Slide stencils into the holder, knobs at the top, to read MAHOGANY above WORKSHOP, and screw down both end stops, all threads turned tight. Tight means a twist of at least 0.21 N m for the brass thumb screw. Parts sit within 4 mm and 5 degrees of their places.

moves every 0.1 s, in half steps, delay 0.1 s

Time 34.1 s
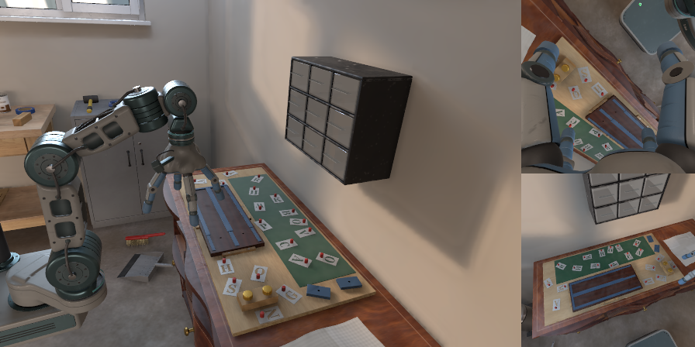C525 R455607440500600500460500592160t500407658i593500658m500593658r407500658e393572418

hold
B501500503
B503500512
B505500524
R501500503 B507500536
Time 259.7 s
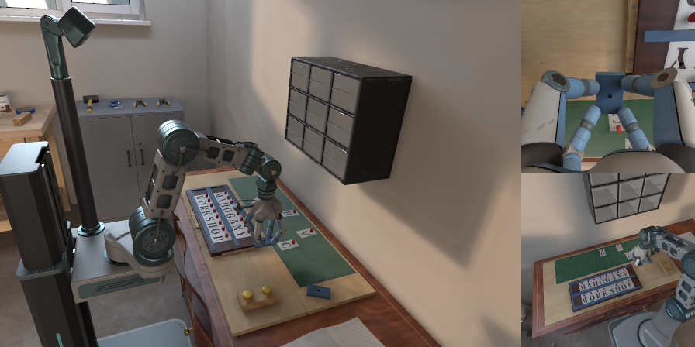C525 R508669490502600500543499591045t500471655i536500656m500534658r470500659e449575459

R437514565500496504500
R459524542
R482528518
R496520505
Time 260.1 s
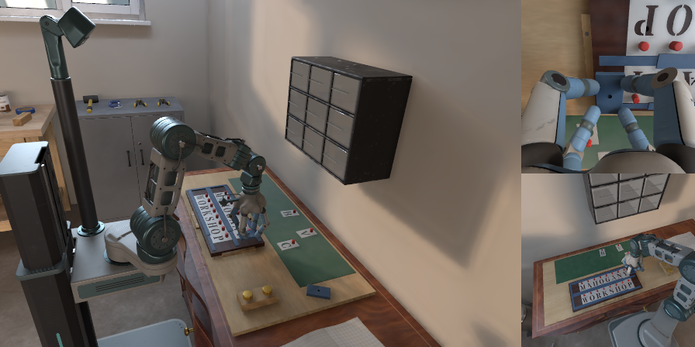C525 R497672501500600500540500591045t500471655i536500656m500534658r470500659e445574462

hold
R500500500500500500500
hold
R501500498501500498500
R500506496506498490500
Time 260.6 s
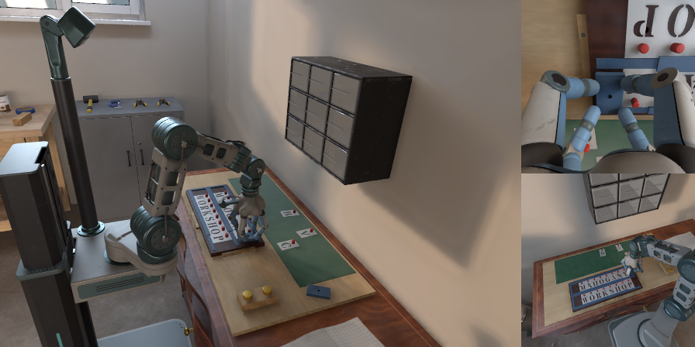C525 R496674502500600500541500591045t500471655i536500656m500534658r470500659e446574463

R499510493511496483500
R496510494510496487500
R499508497505498493500
R498506499
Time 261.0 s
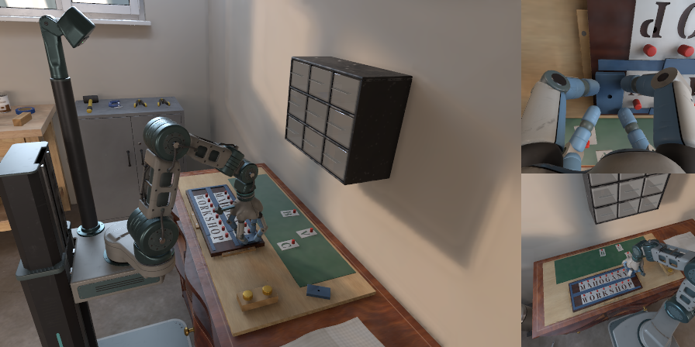C525 R496676501509599506538491592045t500471655i536500656m500534658r470500659e442573460

R496504498
R498506499498500506500
R499506502496500509500
R500506506497500507500
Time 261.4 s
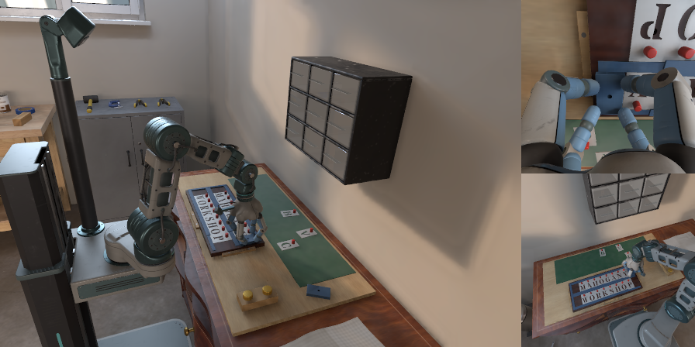C525 R496677501507600505538492592045t500471655i536500656m500534658r470500659e442573460

R496504516
R490504530e503508508
R486504540502500501500
R483504541
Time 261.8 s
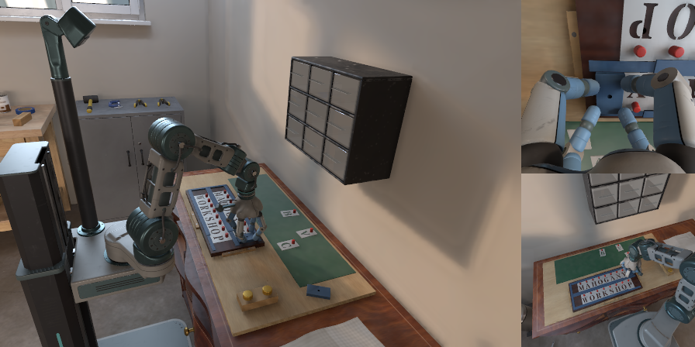C525 R495677504505600504538495592045t500471655i536500656m500534658r470500659e444574462

R486504540
R488502530
R492502518
R496502509
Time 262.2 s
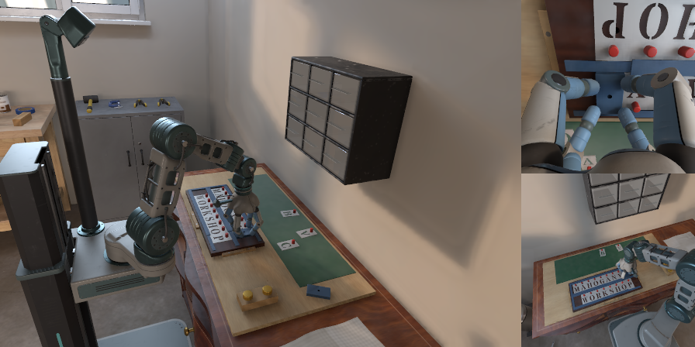C525 R492677511505600504538494592045t500471655i536500656m500534658r470500659e445575465

R498502506i472500488r537500479
Rt500510495i479500492m500472487r527500485
Rt500498500i493500499m500491496r507500495
R499500502t500490502i503500501m500504499r491500498
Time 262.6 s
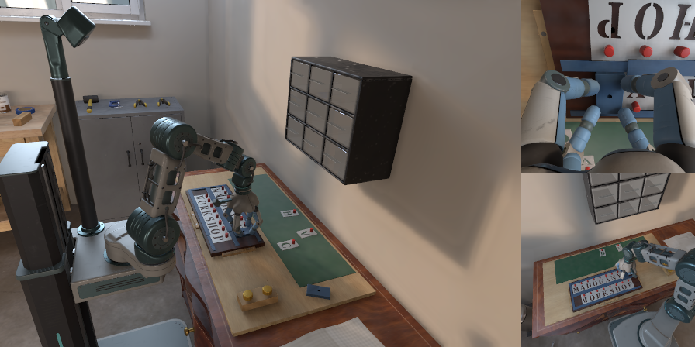C525 R492677512505600504538494592045t500471655i536500656m500534658r470500658e445575465

Rt500488503i504500502m500506499r489500499
R502496501i506500502m500508500r488500500
Rt500496501m500505501r494500501
R500498500m500502500
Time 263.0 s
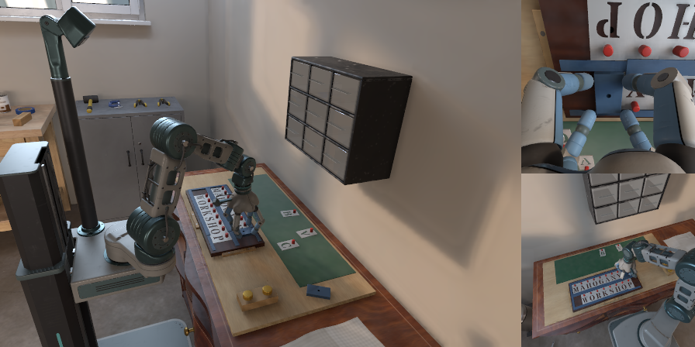C525 R492676512505600505538494592062t500459658i540500657m500540657r460500657e445575465

hold
Rt500501500m500499500r501500500
hold
R500498500
R504482495
R512468487
R533470462500506500500
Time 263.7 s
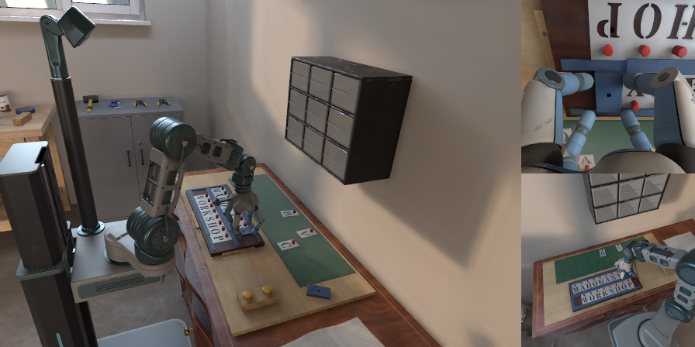C525 R492675512504600505538494592061t500460658i541500658m500540657r459500657e444575465

R556480437500510500500t500494500i505500500m500506500r495500500
R573490418500516500500i506500500r494500500
R580496410500520500500
R584500407499524502500
